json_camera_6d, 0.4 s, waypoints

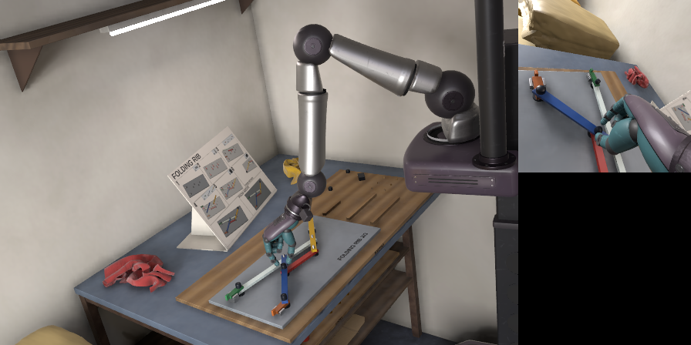R 63 239 1569, 18 91 38, -98 17 7, 8, tips 15 30 124, 15 62 126, 7 43 74, -10 40 66, -21 39 60. Base. Camera 1661, -18 -91 -38
{"arm": {"position": [0.063, 0.239, 1.569], "rotation": [0.003, 0.387, -0.922, -0.983, 0.170, 0.068], "gripper": 0.008, "thumb": [0.015, 0.030, 0.124], "index": [0.015, 0.062, 0.126], "middle": [0.007, 0.043, 0.074], "ring": [-0.010, 0.040, 0.066], "little": [-0.021, 0.039, 0.060]}, "base": [0.000, 0.000, 0.000]}

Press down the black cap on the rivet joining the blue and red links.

{"arm": {"position": [0.062, 0.236, 1.568], "rotation": [0.004, 0.387, -0.922, -0.983, 0.171, 0.068], "gripper": 0.000, "thumb": [0.015, 0.037, 0.124], "index": [0.017, 0.051, 0.126], "middle": [0.007, 0.043, 0.074], "ring": [-0.010, 0.040, 0.066], "little": [-0.021, 0.039, 0.059]}, "base": [0.000, 0.000, 0.000]}
